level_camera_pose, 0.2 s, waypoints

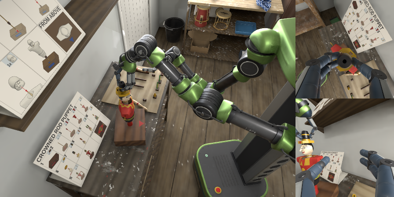R -59 801 854, -93 -21 -30, -31 0 95, 74, tips 0 -46 146, 12 45 146, -12 45 146. L -143 707 611, -30 89 -33, -70 3 71, 25, tips 0 22 144, 12 -19 146, -12 -20 146. Base. Camera 1877, -3 80 60, 100 4 0
R485700463407479470469500595074t500500500i500500500m500500500 L464677403470589467430503571025t500500500i500500500m500500500 B500500500

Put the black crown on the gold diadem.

R485700463407479470469500595075i500501500m500501500 L464677403470590467430503571011t500500501i500501500m500501500
